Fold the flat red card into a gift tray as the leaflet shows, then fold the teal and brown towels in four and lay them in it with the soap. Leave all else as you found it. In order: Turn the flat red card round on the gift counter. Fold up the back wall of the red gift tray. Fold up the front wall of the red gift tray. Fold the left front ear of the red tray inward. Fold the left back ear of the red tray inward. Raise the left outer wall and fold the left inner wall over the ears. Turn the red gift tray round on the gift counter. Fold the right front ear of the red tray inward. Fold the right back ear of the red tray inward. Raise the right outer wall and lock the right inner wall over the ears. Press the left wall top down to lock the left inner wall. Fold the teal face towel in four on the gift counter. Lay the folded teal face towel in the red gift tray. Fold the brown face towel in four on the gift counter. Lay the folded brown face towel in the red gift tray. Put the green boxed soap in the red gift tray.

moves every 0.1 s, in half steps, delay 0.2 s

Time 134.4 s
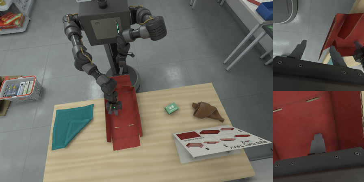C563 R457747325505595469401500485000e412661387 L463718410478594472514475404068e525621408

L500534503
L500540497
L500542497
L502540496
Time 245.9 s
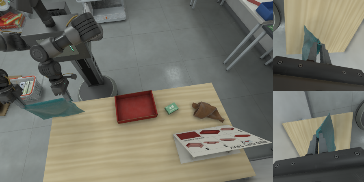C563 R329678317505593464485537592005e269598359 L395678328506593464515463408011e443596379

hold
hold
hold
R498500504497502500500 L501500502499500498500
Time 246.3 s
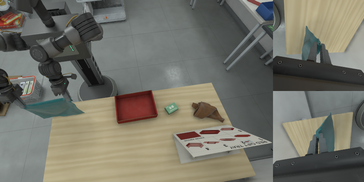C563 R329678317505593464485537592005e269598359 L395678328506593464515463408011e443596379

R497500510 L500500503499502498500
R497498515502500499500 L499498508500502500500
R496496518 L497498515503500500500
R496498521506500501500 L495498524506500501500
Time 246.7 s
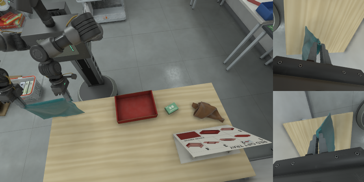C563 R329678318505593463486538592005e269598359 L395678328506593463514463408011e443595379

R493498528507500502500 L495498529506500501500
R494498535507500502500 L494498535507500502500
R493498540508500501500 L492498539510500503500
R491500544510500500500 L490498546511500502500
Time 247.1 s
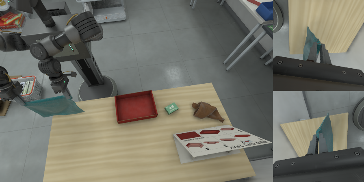C563 R328678323505594466486534593005e267597360 L394678333505594466514466407011e444595380

R489500548511500502500 L489498548511500502500
R489500548511500502500e492488516 L489500548511500502500e500490510
R490500550511500502500 L490502550511500502500
R490502553511500502500 L492502552511500502500
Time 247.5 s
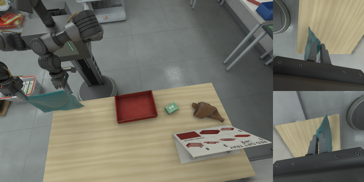C563 R326678332504596472486528595005e265596362 L392678342504596473515472405011e445594382

R490504553512500503500 L492504552511500502500
R492506549512500503500 L490506550511500502500
R494508548510500503500 L492510549510500503500
R494516545508500501500 L493514543510500503500
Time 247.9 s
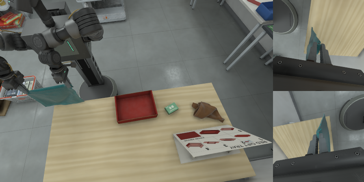C563 R324678343503598480485520597005e263594365 L390678353503598480515480403011e445592383

R495522539508500501500 L495522536508502501500
R495534529508500501500 L495534529508502501500e496512488
R496544521 L496544521506500501500
R498546511503500500500 L498546511
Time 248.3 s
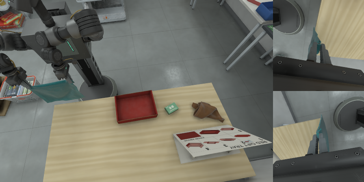C563 R323681353502599486485514598005e262595365 L389681362502599487515486402011e446593382

R500542503503500500500e511516479 L500542503
R502536499 L500536500
R500530497 L502530499
R500524497 L500524497
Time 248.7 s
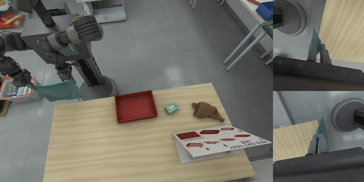C563 R323690355502599489485511598005e264599360 L388690365502599489515489402011e444598378

R500518497 L500520497
R500514500 L500512497
R500508500 L502508499
R500502497 L502504499
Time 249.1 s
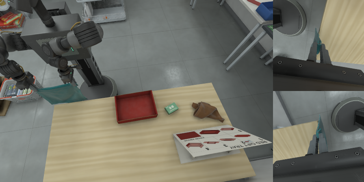C563 R323696355502599489485511598005e266602357 L388696364502599489515489402011e443601375

R502500493 L501502494
R502502486 L502500486
R503504480 L503502480
R505506474497500500500 L505504474497500500500
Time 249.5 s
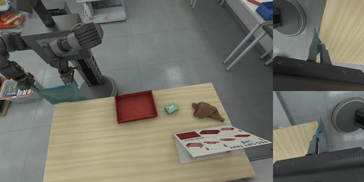C563 R323697354502599489485511598005e266603356 L389697364502599489515489402011e443602374

R506506468 L506506468
R507508462497500500500 L508508461497500500500
R506512458497500500500 L508512458497500500500
R506516458494500499500 L506516458494500499500
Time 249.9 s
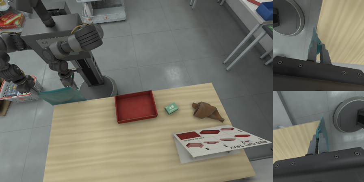C563 R324698348502599488485512598005e266605355 L389698358502599488515488402011e444604373

R507516460494500499500 L506518458494500499500
R507520460494500499500e510514490 L507520460494500499500e497514490
R507522462494500499500 L508522464494500499500e498514491
R507524462494500499500 L508524464494500499500e497518490
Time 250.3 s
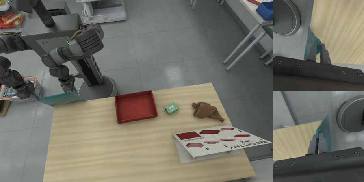C563 R325701340502599485485515598005e267609352 L391702349502599485515485402011e444608370

R506526465494500499500 L506526465494500499500e496520488
R506528465494500499500 L506530465494500499500
R505530466494500499500 L506530465494500499500
R505530466494500499500 L505530466494500499500
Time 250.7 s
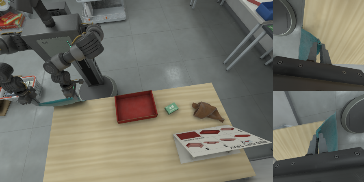C563 R326707331502598481485519597005e269613349 L392707341503598482515482403011e443612368

R506530465494500499500 L505528466494500499500
R506530465496500498500 L506528465494500499500
R506528468496500498500 L506530468494500499500
R505526471494500499500 L505528471
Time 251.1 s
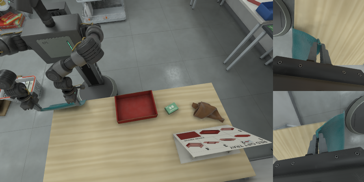C563 R327713324503598478485522596005e271619345 L393713334504598478515478404011e442617365

R503524475 L505524476497500500500
R503520480497500500500 L504518479497500500500
R502514483497500500500 L503516485497502500500
R502510489 L502510489497500500500
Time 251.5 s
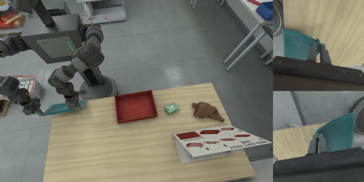C563 R328720317503597475485525596005e273625342 L394720327504597475515475404011e442624362

R501506494497500500500 L501506494
R502502499
hold
hold
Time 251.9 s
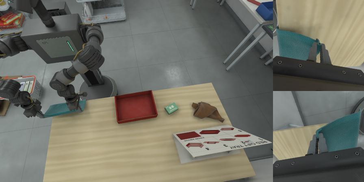C563 R329722315504596474485526595005e273626342 L395722325504596474515474405011e442625362

hold
L500500500
hold
R500498500
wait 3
R500500497 L500500497
R501500492 L501500492
R504502482 L504502482
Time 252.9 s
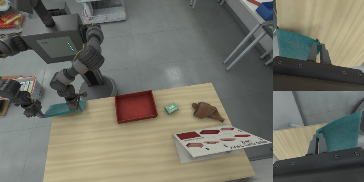C563 R329722315504596474485526595005e273626342 L395722325504596474515474405011e442625362

R505506474 L505506474
R505508471e509504496 L504508469e493504498
R504508469e512504496 L504508469
R503508470 L505506471
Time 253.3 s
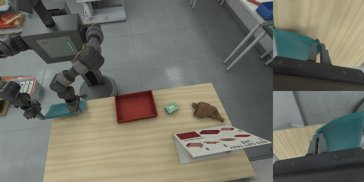C563 R329722311504597474485526595005e274627341 L395723321504597474515474405011e441626361

R503508475 L505508474
R504506479 L505508481
R502504486 L503506488
R501502494
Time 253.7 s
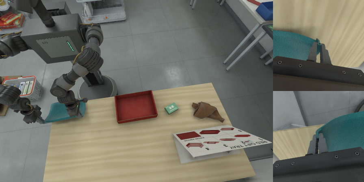C563 R330724305504597474485526595005e276629340 L396724315504597474515474405011e439628360

hold
hold
hold
hold
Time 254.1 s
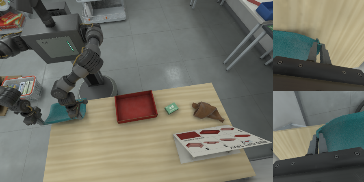C563 R330725303504596474485526595005e277630340 L396725313504597474515474405011e439629360

hold
R500498503 L500498503
R499498508 L499496508
R498496517 L498494517
R495494524 L497494522
R496492531 L496494531
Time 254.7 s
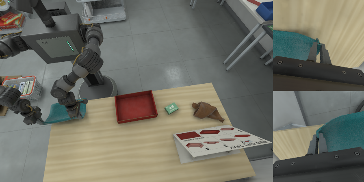C563 R330725304504596474485526595005e277630340 L396725314504596474515474405011e439629360

R493494538 L493496538
R492498542 L493498543
R492502546 L492502546
R494504545e495492504 L492504546
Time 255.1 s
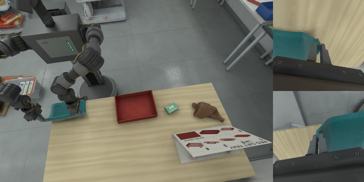C563 R330723310504596474485527595005e274628341 L395724320504596474515474405011e441627361

R494506545e497492502 L493506543
R494510545e498498501 L493510543
R492514542 L493514543
R493520540 L493520540e490504497
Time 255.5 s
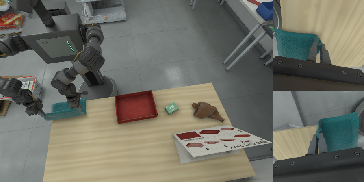C563 R328724320504596474485527595005e273627342 L394725330504596474515473405011e442626361

R495524539 L493524538
R493528538 L493526538
R494526535 L493526538
R495526534 L494528535
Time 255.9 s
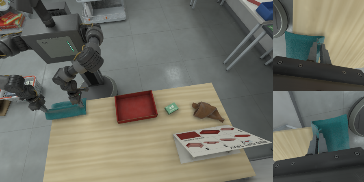C563 R327728329504596474485527595005e273629341 L393729338504596474515474405011e440627360

R496528531 L496528531
R495524524 L497524525
R496520518 L496520518
R497514512 L498514511
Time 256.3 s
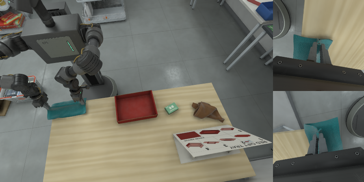C563 R326734336504596474485527595005e275633339 L391734346504596474515474405011e437632359

R499508508 L499508508
hold
hold
R500500500 L500500500
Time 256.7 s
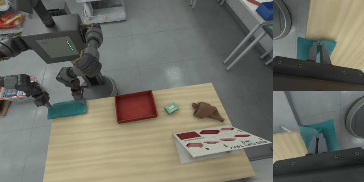C563 R325737339504596474485526595005e276636338 L391738349504596474515474405011e436634358

hold
R500500500500500500515 L500500500500500500510
R500500503 L500500500500500500509
R500500503500500500530 L500500503500500500524
R498500504 L499500506
R499500506500502500526 L499500506500502500530
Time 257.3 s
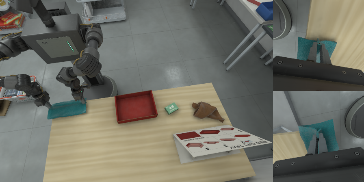C563 R325738339504596474485526595010e276636338 L391738349504596474515474405016e436634358

R499498508 L499498506
R500498507500500500511 L500498507500500500522
R499496506 L499496508
R498492507 L499492508
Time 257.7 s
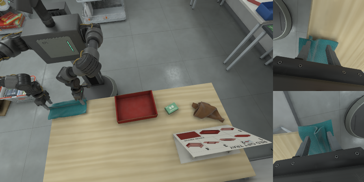C563 R325737340503596474486526595050e277636338 L391738350504596474514474405050e436634358

R498482507 L498482507
R499472506e500470507 L499472506
R501458502e497456512 L501458502
R502448499503500500500e488450517 L500448497503500500500e512450519
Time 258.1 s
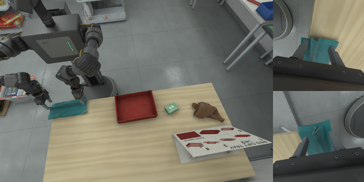C563 R325735341504596474486526595060e277632339 L390735351504597474515474405060e435631358

R502442493507500500500e477452523 L501442492507500502500
R503442488508500501500 L500442487510500503500
R502450486510500503500 L502450486511500502500
R503462488510500503500 L503462488508500501500
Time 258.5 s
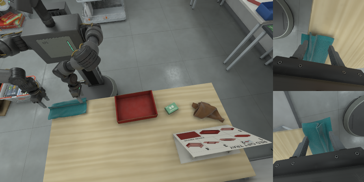C563 R325725341504597476486524596060e274624342 L391726351503597476515476404060e438623361

R501478492 L502478493506500501500
L500492497
hold
hold
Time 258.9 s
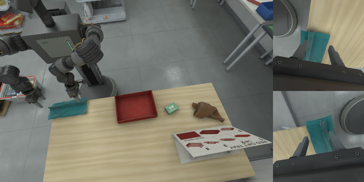C563 R325717339502598482486518597060e271618345 L391717348503598482515482403060e442618364

hold
hold
hold
hold
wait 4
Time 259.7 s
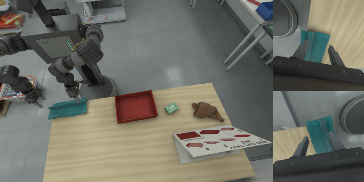C563 R325717338502598482486518597060e271618345 L391717348503598483515482403060e442618365

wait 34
R494498499499496498490 L502498503496504501490
R490496500496492495500 L506498505494508502500
R486496501494488492500 L506496505492510503500
R483498501492488493500 L508496507491512504500
R483500501492488493500 L508498507491514504500
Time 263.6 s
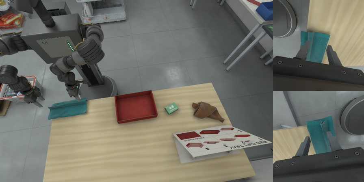C563 R324716338505598480482521596050e268619346 L392717349501598480511480403050e443618365

R486502501492486493500 L509502506489514506500
R486504501493484490500 L508504507489514506500
R484504502492484489500 L506504508489516506500
R482506503490484490500 L506506508489518506500
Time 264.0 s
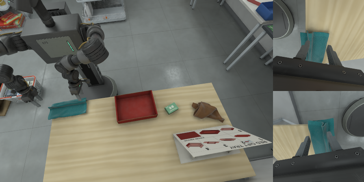C563 R320717339513596475474527593050e259621348 L394717350495596473502473404050e448618366

R482508503490482490500 L506508508488518507500
R487508503490480490500 L507508510486520508500
R487510503489480488500 L507510510485520507500
R485512504489480488500 L507512510485520507500e538528507
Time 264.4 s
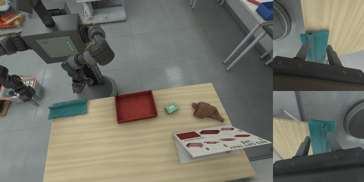C563 R317718339524593471465536586050e247628352 L395718352486593466492464407050e455622367

R484514505489480488500 L504514509485520507500
R485516507489478488500 L503516510486522508500
R488518507487478487500 L504516509486522508500
R489518506487478487500 L506518511484522509500
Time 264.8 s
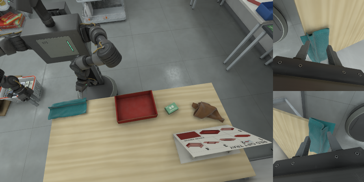C563 R314721340536588468455546577050e233638360 L396721354476588458480453414050e464628368

R489520506487478487500 L504520512483522508500
R490520507487476487500 L503520513483524508500
R490520507487476487500 L500520510483524508500
R490522507487478487500 L501522512484522509500
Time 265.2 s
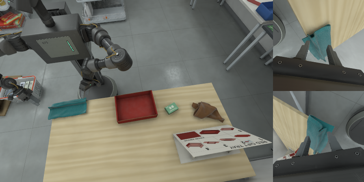C563 R312725341549581467449557564050e219650371 L397725356463581454469443424050e477642373

R490524507487478487500 L501524512484522509500
R492524509487478487500 L501524512483522508500
R493524510487478487500 L501524512485522507500
R493526510486478488500 L498526511485522507500
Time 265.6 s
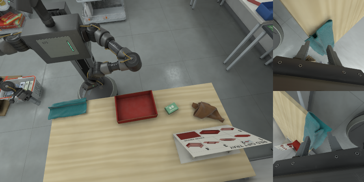C563 R310730343561573470445567550050e211658383 L397730358451573453462433436050e493663385

R493526508487480490500 L498526511484520509500
R496528508489482488500 L498524511486520508500
R497528510492482489500 L500526510485520507500
R499526508490482490500 L497526510485518507500
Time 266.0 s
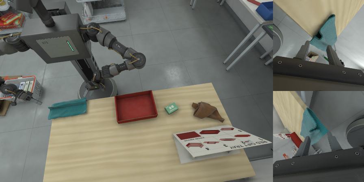C563 R308735345571565473444576534050e208662389 L397735361440565453457425450050e502679400

R499526508490482490500 L497526510488516507500
R500526510491484492500 L496524508489516506500
R502526509494486492500e507510487 L496526508489516506500
R503526508494486492500e508508484 L495524506489514506500
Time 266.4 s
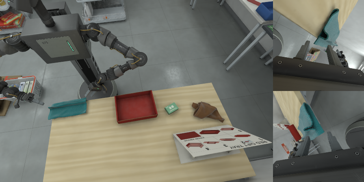C563 R308741347579557479446582521050e208666390 L397741363431558456455418464050e504687411

R503524508492488493500e509512486 L498524507491512504500
R503524508492490493500 L496524508492512503500
R503522508495490494500 L496522505492510503500
R502514506498494497500 L497512502495506504500
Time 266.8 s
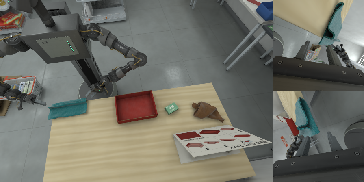C563 R309747348584551484450586511050e210669387 L396747364424552460455414475050e504692415

hold
R500500500
hold
R500500500500500500472 L500500500499500498472
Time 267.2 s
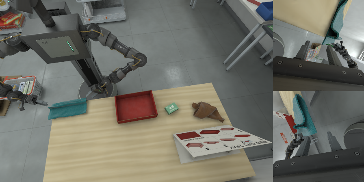C563 R309749349585550486451587509050e211670386 L395748365422550461455413478050e504693416

R500498497496498498500 L501498502496504498500
R500498497493496498500 L502494503490506497500
R499498496490494497500 L502490503486508495500
R499496496489494496500 L502490503484510495500
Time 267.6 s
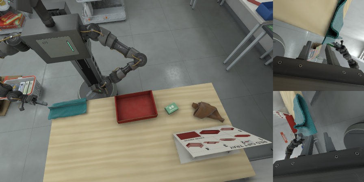C563 R309749349586549486451587506024e211670386 L395748365422549461454413481035e504693416

R499496496488492497500 L501490502481512495500e506490501
R501496494488492497500 L501490502480512493500
R504496495486492495500 L504490502480512493500
R502496496484490495500 L503490500477514493500
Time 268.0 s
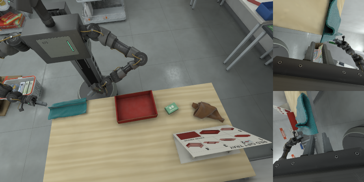C563 R309748348588546487453588497022e211671386 L396746365421547461450413496022e505692417

R502496496484490495500 L503490500476514491500
R504496495484490495500 L502490499476516491500
R504496495484490495500 L503492498474516492500
R504496495481490495500 L502492496473516491500
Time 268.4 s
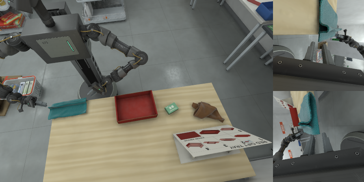C563 R309747347590541488457589483022e212671385 L397744366420546461445418516022e506691418

R504494495481488495500 L502492499473516491500
R505494494481488495500 L500492497473518491500
R505494494482488493500 L501494494471518492500
R506496495482488493500 L501494494470518490500
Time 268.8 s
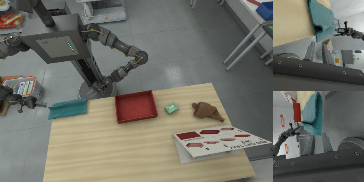C563 R310746346593537490462587468022e213672383 L397742365418543462444427538022e507690418

R506496495481490495500 L501494494472518489500
R506494495481490495500 L501494494473516491500
R506494495481488495500 L501496494473516491500
R506494495481488495500e511502484 L500498493473518491500
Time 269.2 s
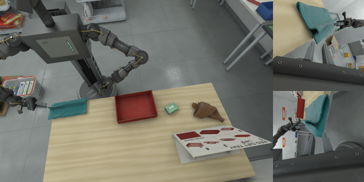C563 R311745345595531493469583453022e214674381 L397741363416541464446442560022e507689418

R508496497482490493500e511502484 L498498491474516492500
R508496497482490493500 L498498491474516492500
R508496497484490495500 L500498493476514491500
R508496497485490497500 L500498493477514493500e497492487
